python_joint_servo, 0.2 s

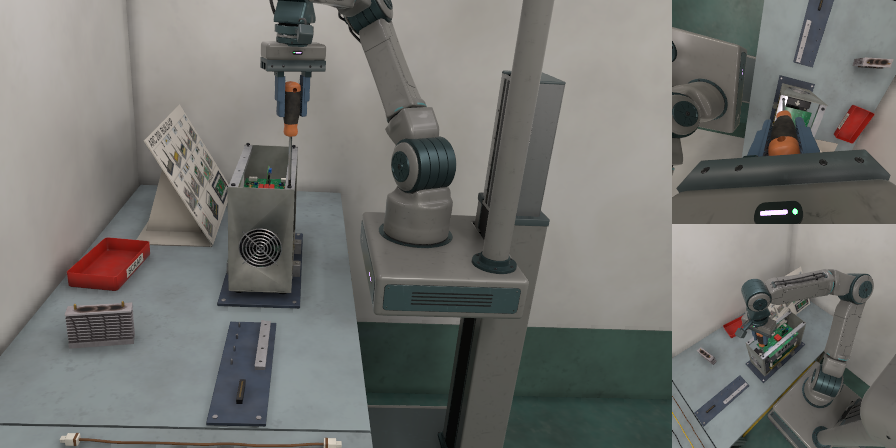R joints 66 41 126 114 -32 93 -42, 343 111 403, 0 1 -100, 95 32 0, 32. Torso joints 505. Base. Camera 320 1250 639, -6 -92 -38, -100 4 6
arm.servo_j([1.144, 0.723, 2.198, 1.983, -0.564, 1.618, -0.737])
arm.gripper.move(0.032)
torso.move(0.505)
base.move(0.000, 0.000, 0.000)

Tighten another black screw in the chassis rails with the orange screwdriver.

arm.servo_j([1.255, 0.630, 2.198, 1.989, -0.497, 1.550, -0.459])
arm.gripper.move(0.023)
